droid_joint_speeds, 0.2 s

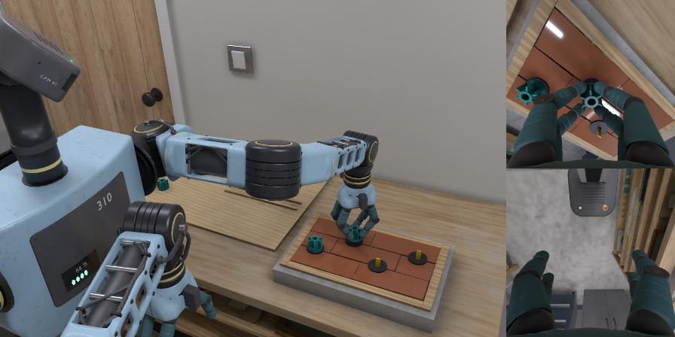R joints 91 23 -80 128 98 -98 15, 284 -21 211, 0 0 -100, 0 100 0, 112, tips 19 -66 131, 19 66 131, -19 66 131, -19 -66 131. L joints 99 -11 110 98 -97 -71 136, 402 495 90, -1 0 -100, 77 64 0, 9, tips 19 12 131, 19 -13 131, -19 -16 131, -19 13 131. Torso joints 748. Base. Camera 676 -406 832, -44 73 -52, 88 47 -7

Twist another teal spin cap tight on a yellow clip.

[0.00, 0.00, 0.00, 0.00, 0.00, 0.00, 0.00, 0.00, 0.000, 0.000, 0.000, 0.000, 0.000, 0.000, 0.000, 0.000, 0.000, 0.000, 0.000, 0.000, 0.00, 0.00, 0.00, 0.00, 0.00, 0.00, 0.00, 0.98, 0.000, -0.012, 0.000, 0.000, 0.011, 0.000, 0.000, 0.000, 0.000, 0.000, -0.008, 0.000, 0.000, 0.000, 0.000, 0.00]
